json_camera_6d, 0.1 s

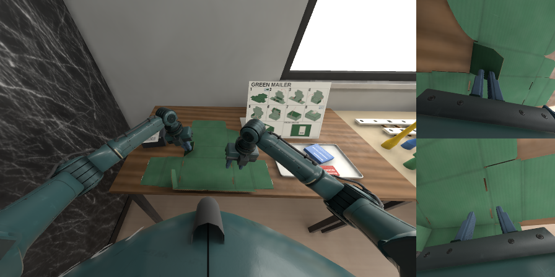R 109 114 581, -13 66 74, 99 10 9, 46. L -99 45 674, 28 61 74, 96 -15 -24, 10. Base. Head 0 45. Camera 564, 0 -71 -71
{"right": {"position": [0.109, 0.114, 0.581], "rotation": [0.014, -0.748, 0.664, 0.991, 0.098, 0.090], "gripper": 0.046}, "left": {"position": [-0.099, 0.045, 0.674], "rotation": [0.038, -0.775, 0.631, 0.960, -0.147, -0.239], "gripper": 0.010}, "base": [0.000, 0.000, 0.000], "head": [0.000, 0.787]}

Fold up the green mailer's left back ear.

{"right": {"position": [0.134, 0.113, 0.538], "rotation": [0.024, -0.780, 0.625, 0.967, 0.176, 0.182], "gripper": 0.031}, "left": {"position": [-0.097, 0.053, 0.656], "rotation": [0.035, -0.757, 0.652, 0.975, -0.117, -0.188], "gripper": 0.024}, "base": [0.000, 0.000, 0.000], "head": [0.001, 0.786]}
